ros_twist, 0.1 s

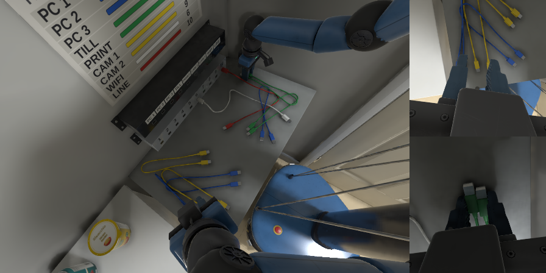R 564 -289 814, 4 -1 -100, -6 -100 0, 27. L 384 288 1056, 46 -15 -87, -31 -95 0, 28. Base. Camera 308 269 1464, 34 -29 -90, -81 -57 -13

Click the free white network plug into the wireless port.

right_twist: {linear: {x: 0.000, y: 0.000, z: 0.000}, angular: {x: 0.00, y: 0.00, z: 0.00}}
right_gripper: {position: 0.040}
left_twist: {linear: {x: 0.000, y: 0.000, z: 0.000}, angular: {x: 0.00, y: 0.00, z: 0.00}}
left_gripper: {position: 0.028}
cmd_vel: {linear: {x: 0.000, y: 0.000}, angular: {z: 0.00}}
